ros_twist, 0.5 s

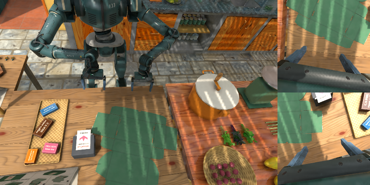R 500 -94 204, 31 -5 -95, -17 -99 0, 110. L 526 203 173, 29 -5 -95, -16 -99 0, 110. Base. Camera 1116 -41 1023, -54 21 -81, 20 97 12

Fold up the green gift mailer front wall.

right_twist: {linear: {x: 0.000, y: 0.000, z: 0.000}, angular: {x: 0.00, y: 0.00, z: 0.00}}
right_gripper: {position: 0.110}
left_twist: {linear: {x: 0.000, y: 0.000, z: 0.000}, angular: {x: 0.00, y: 0.00, z: 0.00}}
left_gripper: {position: 0.110}
cmd_vel: {linear: {x: 0.137, y: 0.150}, angular: {z: -0.212}}
